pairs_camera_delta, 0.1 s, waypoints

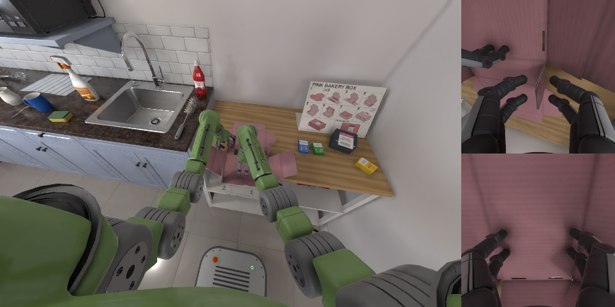R 70 68 856, 0 61 80, -11 79 -60, 100, tips 19 -58 147, 18 59 146, -18 58 146, -18 -59 146. L -17 -55 893, 30 38 88, -95 1 32, 35, tips 18 26 146, 18 -26 146, -18 -26 147, -18 26 147. Base. Camera 1539, 0 -60 -80

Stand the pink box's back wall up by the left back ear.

R: position x=+1 y=+11 z=+7 rotation rx=+0.1 ry=+0.4 rz=-0.2 grip=-1 thumb thumb_x=+0 thumb_y=+0 thumb_z=+0 index index_x=+0 index_y=-1 index_z=+1 middle middle_x=+0 middle_y=+0 middle_z=+0 ring ring_x=+0 ring_y=+7 ring_z=+1 | L: position x=+0 y=+0 z=+1 grip=+6 thumb thumb_x=+0 thumb_y=+5 thumb_z=+0 index index_x=+0 index_y=-5 index_z=+0 middle middle_x=+0 middle_y=+9 middle_z=+1 ring ring_x=+0 ring_y=-9 ring_z=+1 | base forward=+0 left=+0 turn_left=+0.0
